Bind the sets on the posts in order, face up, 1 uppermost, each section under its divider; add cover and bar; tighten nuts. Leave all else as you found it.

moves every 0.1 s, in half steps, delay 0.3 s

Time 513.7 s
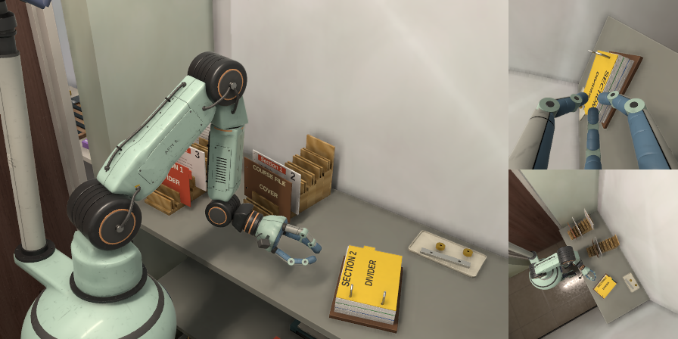C532 R535708494589528464482594527018t500483646i514508647m485508647e480606515

R424456598536534513500
R423458600535536515500
R423460600537538515500
R423462602539538516500
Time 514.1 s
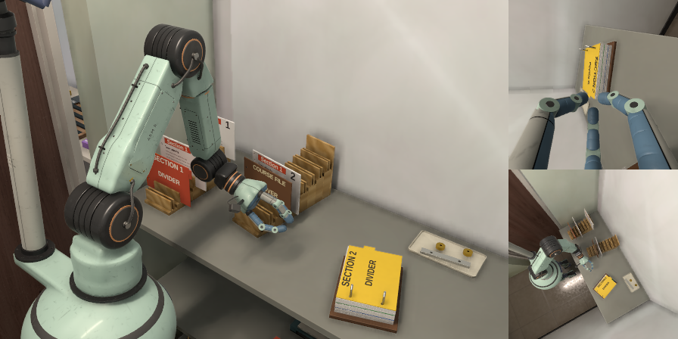C532 R518698512577543453484584551018t500483646i514508647m485508647e458591518

R423464602540538514500
R422468599538540514500
R421470601537540515500
R421474601539538516500
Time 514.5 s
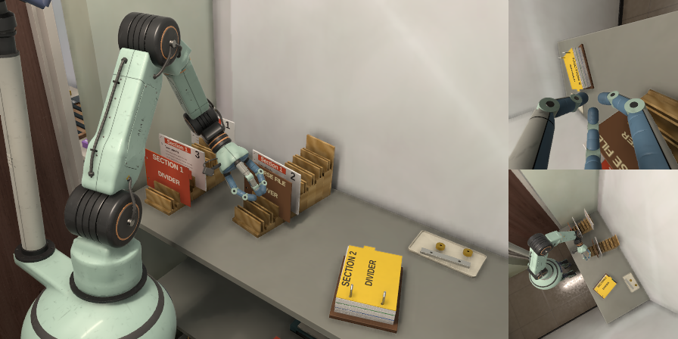C532 R500691534558565450493565576018t500483646i514508647m485508647e445583514

R419478600540538514500
R419482596538538514500
R418486598537538515500
R418490598537536515500
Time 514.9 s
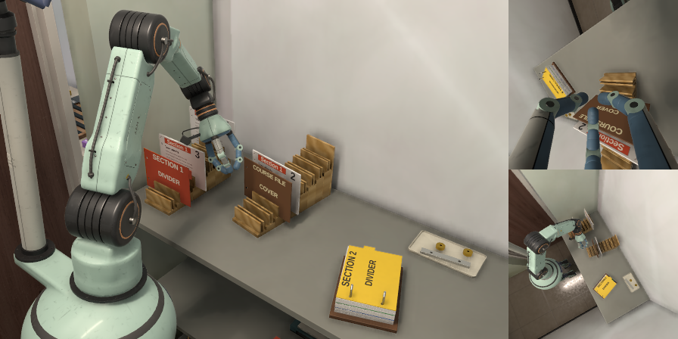C532 R481685555536583457512541590018t500483646i514508647m485508647e440582514

R419492596535536515500
R420494592534534512500
R427498586532530511500
R435502577528528512500
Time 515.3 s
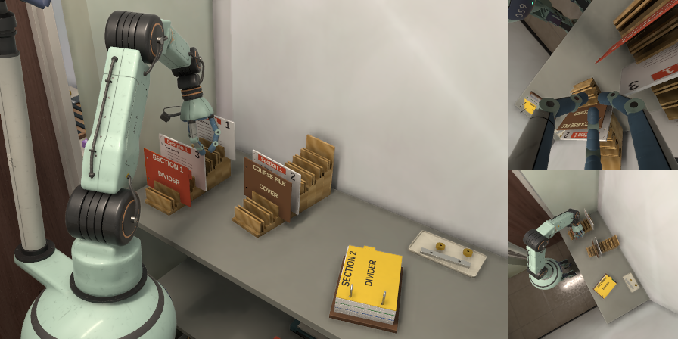C532 R462683576517595474535519592018t500483646i514508647m485508647e437583517

R443506569526524511500
R455508557521520507500
R467506543515514506500
R481504525509508504500
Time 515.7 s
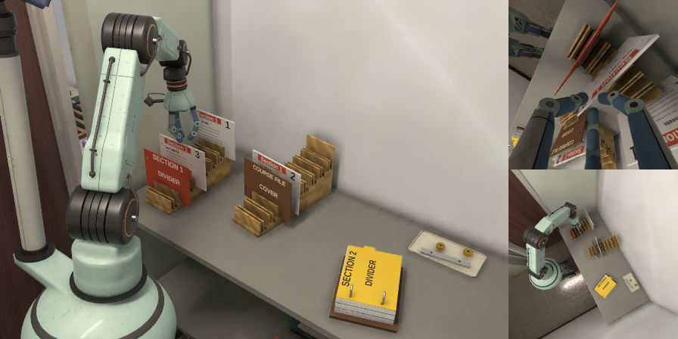C532 R444683596504600494555502583018t500483646i514508647m485508647e433585521

hold
hold
hold
hold
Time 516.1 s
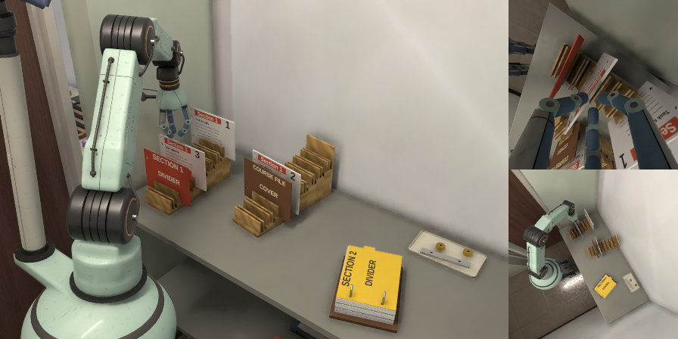C532 R439684602502600501561498579018t500483646i514508647m485508647e432586522

R500522500503502497500
R501542498507504494500
R500542500506502496500
R500530500t500505500i496497500m505497500
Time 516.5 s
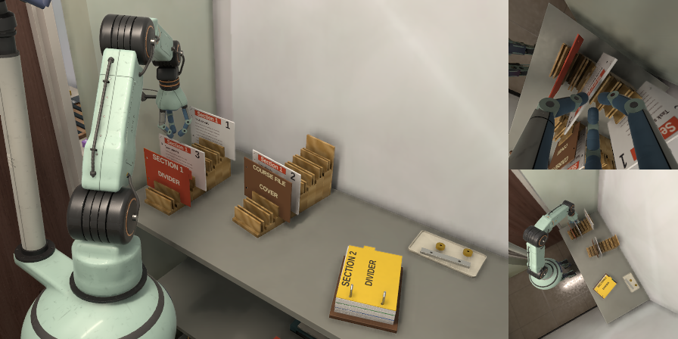C532 R439686602502600502561497579018t500483646i514508647m485508647e432586523

R500516500
Rt500505500i495497500m505497500
Rt500505500i495497500m505497500
Rt500500499i495497500m501499500
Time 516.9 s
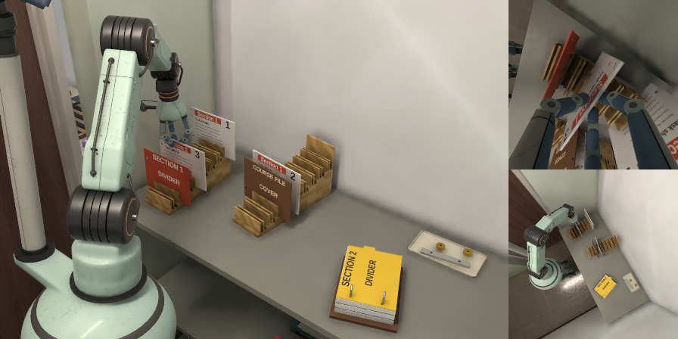C532 R439692602504600505562494578014t500485647i513507647m487507647e432587524

Rt500506497i492495495m509495495
Rt500518489i478487483m523487483
Rt500529481i469482470m532481470
R500498500t500531478i468480467m532480468
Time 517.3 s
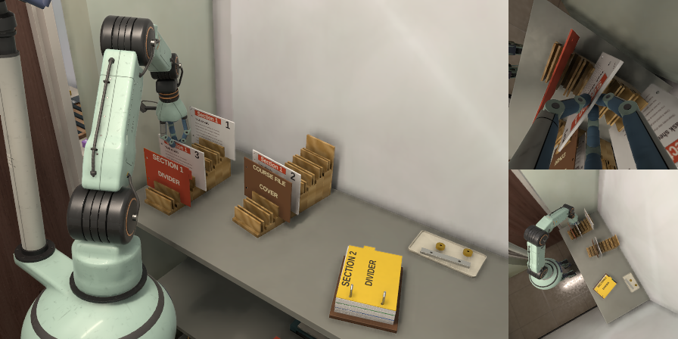C532 R439692602504600505562494578007t500487647i509505648m490506648e432587524

R500480500m530480469
R499460497t500527481i471481472m528481473
R497440497t500522486i477483480m522484481
R502428494498500499500t500521487i478484481m521484482
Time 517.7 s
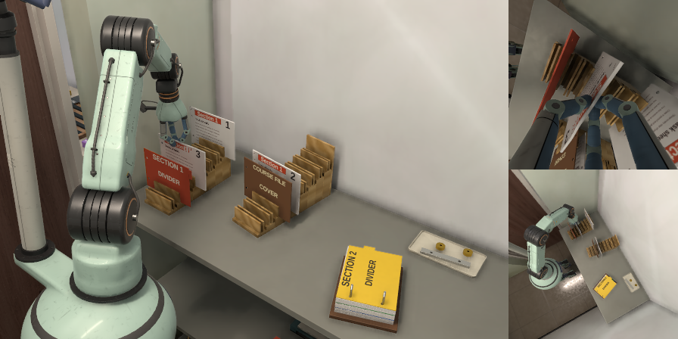C532 R439691602504600505562494578000t500490645i505505645m495505645e432587523

R522432483492496494500
R546442467483490489500
R574458453475486481500t500524484i475482477m524482479
R594470442469482476500t500527481i472480472m527480474
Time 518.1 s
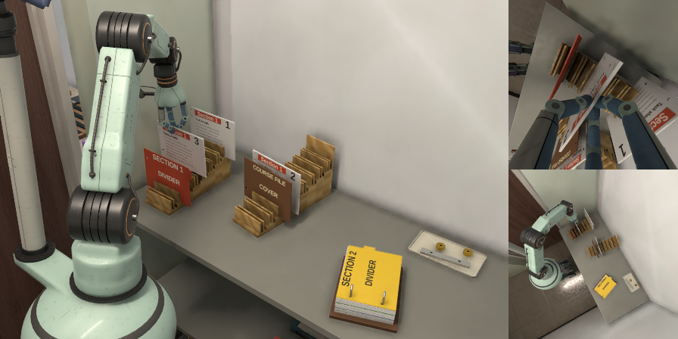C532 R441677600506600502561494579000t500490646i506505645m495505645e431583518

R603484435463478474500t500529478i470478468m529479470
R607494432459476474500
R604502427458474476500m529478470
R599508420457472478500t500529479
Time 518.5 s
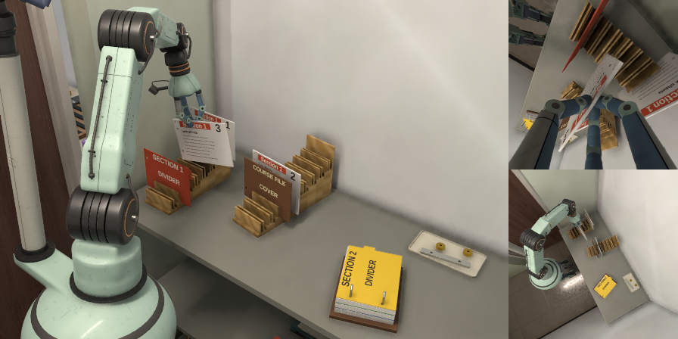C532 R460669588523596483549503587000t500490645i506504645m495504645e434582517

R595516412455472479500
R591520408454472481500i468480468m531480468
R587524406453472483500
R583526405452472484500
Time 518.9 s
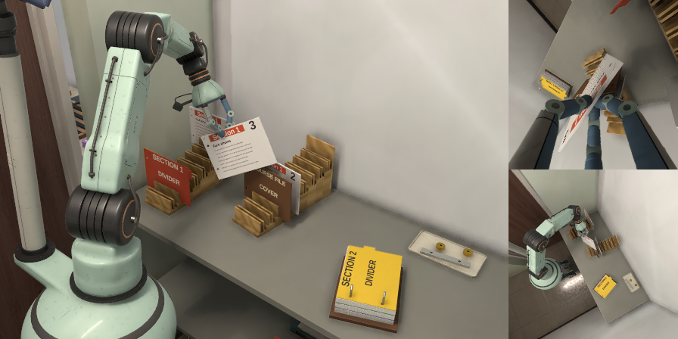C532 R483670570543582462533525591000t500490645i506504645m495504645e438583517

R582530402452472486500
R579532399451472488500
R577534398450472490500t500528480
R576536397450472490500
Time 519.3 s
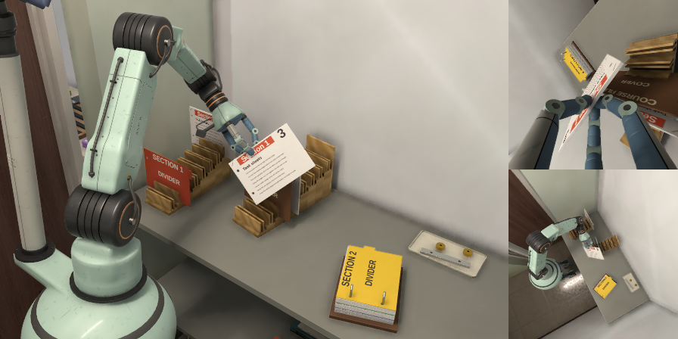C532 R500674552559563449521549585000t500491645i505505645m495505645e442584516

R574538396452474491500
R574538396452474491500
R575540395451474493500
R573542394451474493500
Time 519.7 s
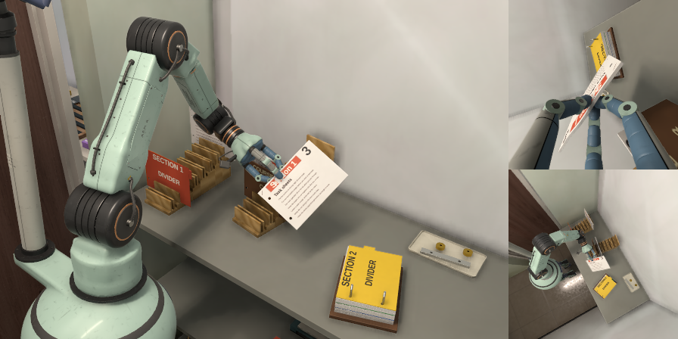C532 R518680529574538444511575565000t500491645i505505645m495505645e449587517

R571546393451474493500
R570548395453474493500
R566548400457476495500
R562548404459478494500
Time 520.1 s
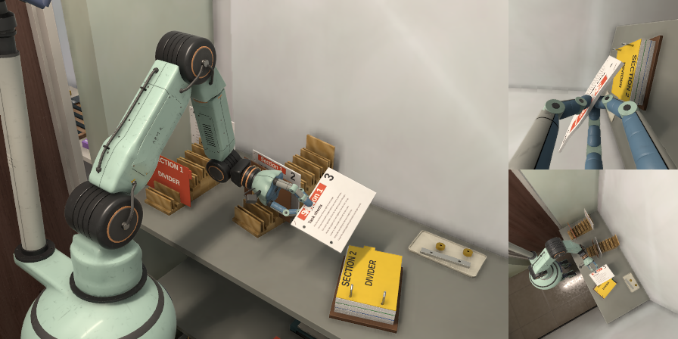C532 R535688507586513450507593535000t500491645i505505645m495505645e463595519

R551548419467482495500
R537546437475486498500
R519538465486492498500
R505530487t500526482i470481471m529481471
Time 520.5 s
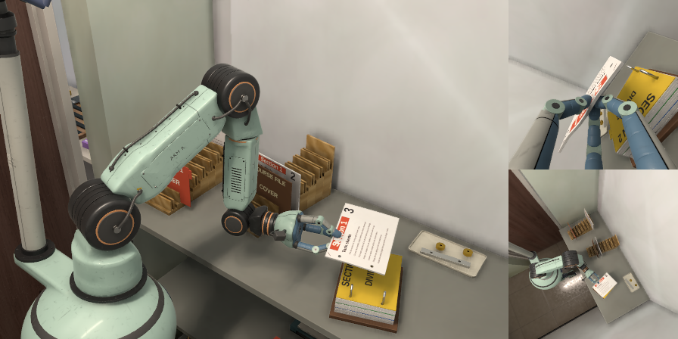C532 R550697487593494464508600505000t500491645i505505645m495505645e487612513

R498518499t500521487i476484479m524484479
Rt500520487i477485480m523485480
R500500500
hold
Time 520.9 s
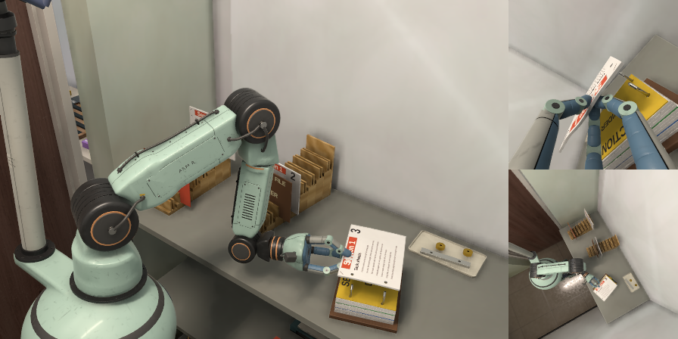C532 R554704481595490470509600497000t500490645i506505645m495505645e498623506

R502502501i476485480
R505516504497500501500
R505528509494498500500
R505532509494498500500
R504530506496498498500
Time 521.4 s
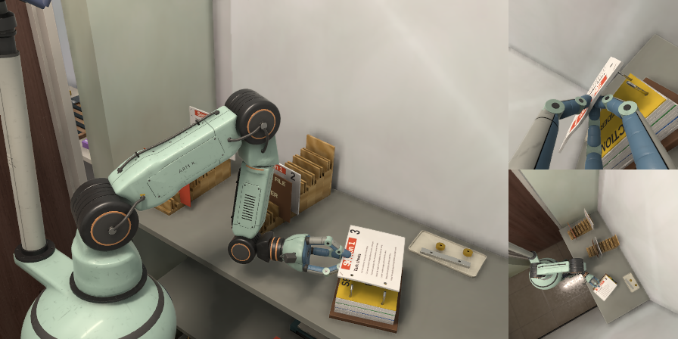C532 R554705481595490470509600497000t500490645i506505645m495505645e499625506

R501524503
R502520501
R500514500
R500510500
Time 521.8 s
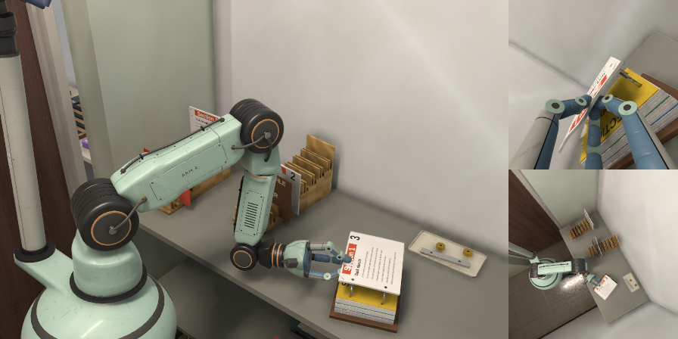C532 R555711483595488471510599493000t500490645i506505645m495505645e501633507

R500506500
R500504500
R500504500
R500506500
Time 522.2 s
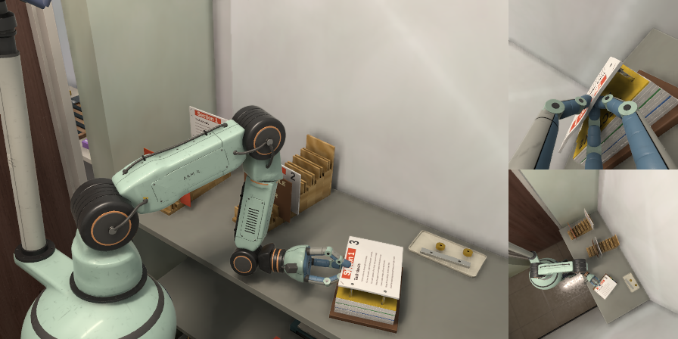C532 R555714483595488471510599493000t500490645i506505645m495505645e502635508

hold
hold
hold
R500500500502500512500
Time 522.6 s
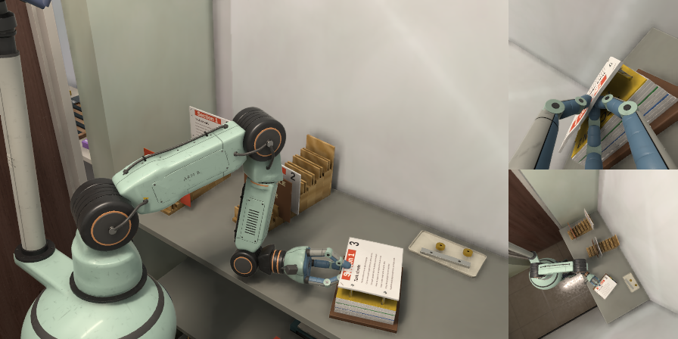C532 R555715483595488471510599493000t500490645i506505645m495505645e502636508

R500498500506500522500
R498496499508500523500
R498498499507500520500t500517490i480487484m519487484
R500500500505500515500t500506497i493495496m507495496
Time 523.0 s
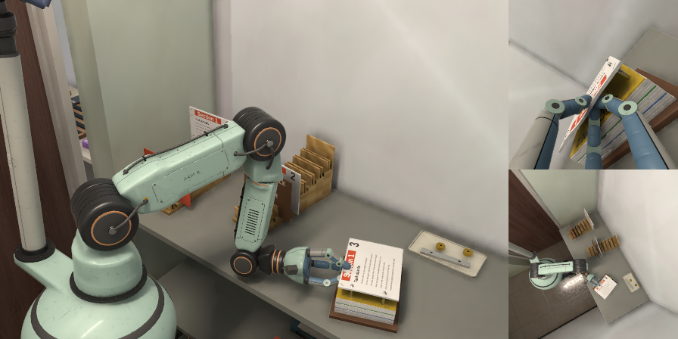C532 R555716483596494471504600494000t500490645i506505645m495505645e500631507

Rt500499500i501500500m499501500
R500500500t500497500i502502500m498502500
Rt500496500i504502500m496502500
hold
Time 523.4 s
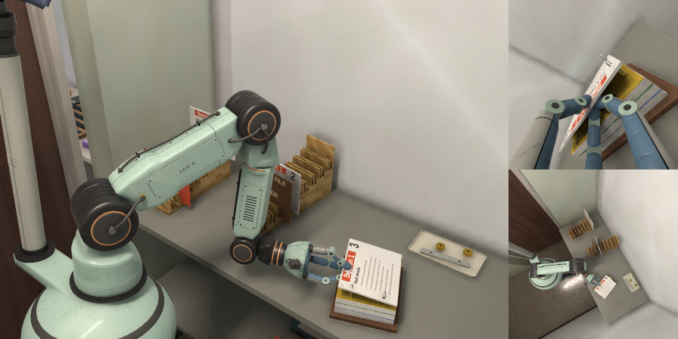C532 R555716483596508472491600498002t500489646i506505646m495505645e498624506

Ri502501500m498501500
Rt500501500
R497500501
R490500504
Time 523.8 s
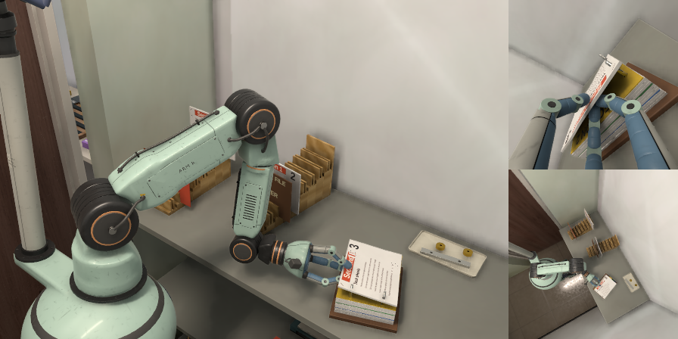C532 R555716483596508471491600498010t500485646i510507646m491507645e498624506

R478498506i501501500m498500500
R465492511t500499500i503501500m497501500
R454484517500502500500t500498500i503501501m496501501
R451478525508508501500
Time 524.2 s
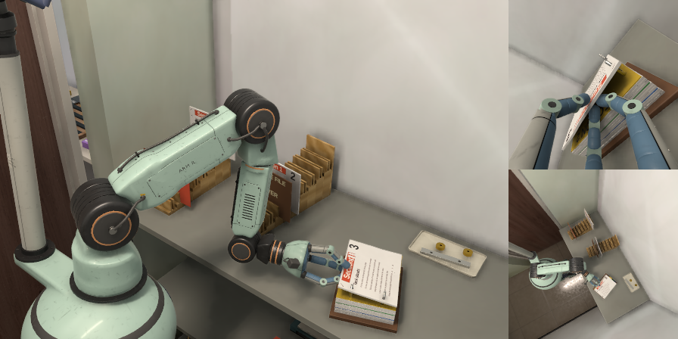C532 R553716483595508471491600498010t500486646i510507646m491508645e498624507

R453474535516516502500i502500500m497500501
R458468543524524504500t500499501i502500501
R459464550530530506500
R463462556534534508500i501500500
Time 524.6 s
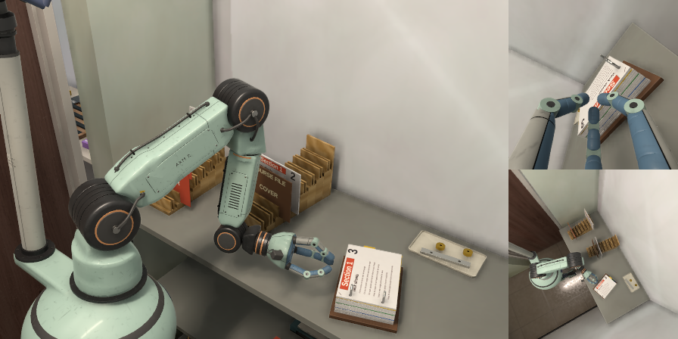C532 R543712487594510468490600503016t500484646i513508646m487508646e492621513

R466462561537536509500
R469460569540536508500
R471458575542538509500
R472460577542538509500
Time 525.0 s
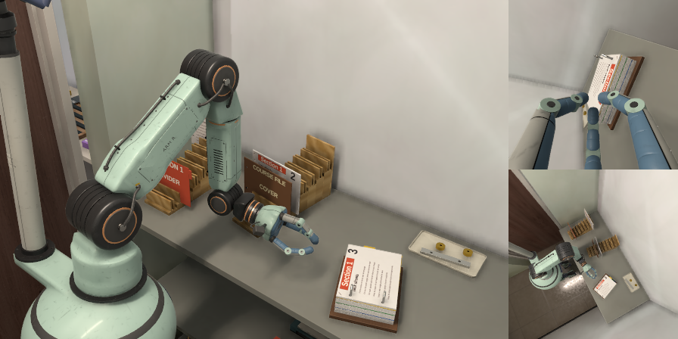C532 R534704498584523452489595528018t500483647i515508647m486508646e475606520

R475460581540538508500
R477462581539538510500
R479464582539538510500
R481466581540536508500
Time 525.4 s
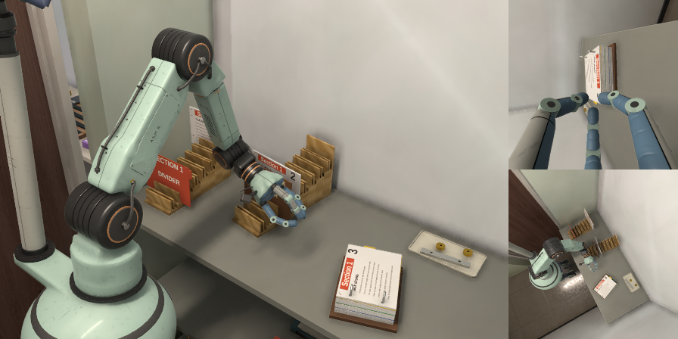C532 R526695516564548440498579561018t500483647i515508646m486508646e460591517

R482468584540538508500
R485470583540538508500
R486474579540538508500
R487478577540538508500
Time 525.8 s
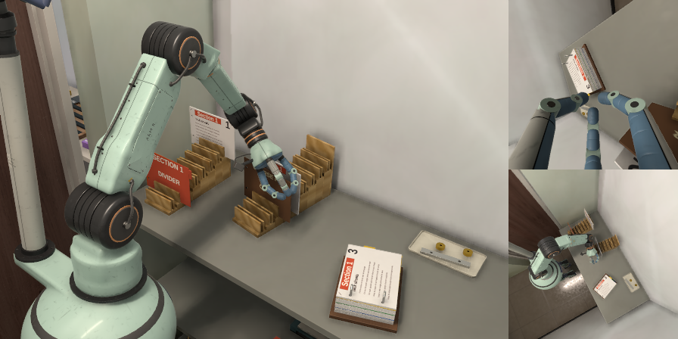C532 R521689532546567442511561579018t500483647i515508646m486508646e457589515

R489482573539538510500
R491486568539538510500
R493488564540536508500
R495492559540538508500
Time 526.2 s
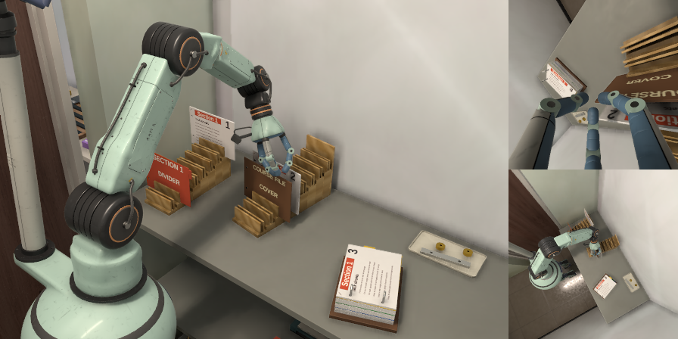C532 R516685550526585455532537587018t500483647i515508646m486508646e457589516

R495496552540538508500
R496502546536534508500
R499504539532530507500
R500506530528526505500
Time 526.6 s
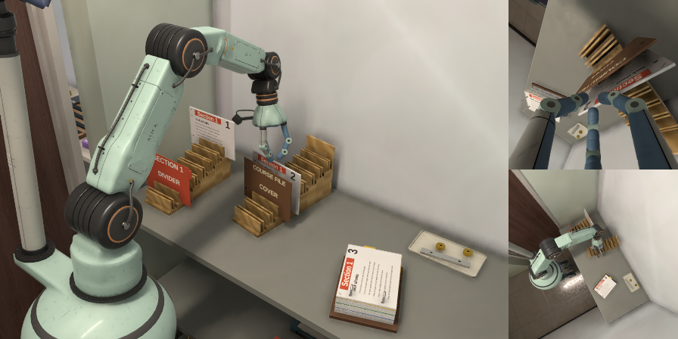C532 R513682565510597477554514583018t500483647i515508646m486508646e459590515

R500506522520520504500
R500504511512510503500
hold
hold
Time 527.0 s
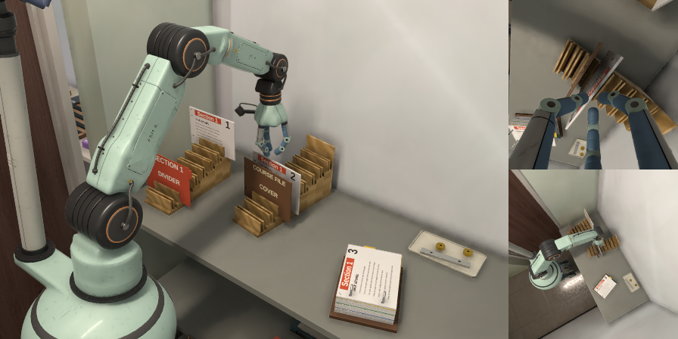C532 R512683574502600498571500571018t500483647i515508646m486508646e460589513

hold
hold
R498522499503502497500
R496542498505504493500
R496544498504502495500
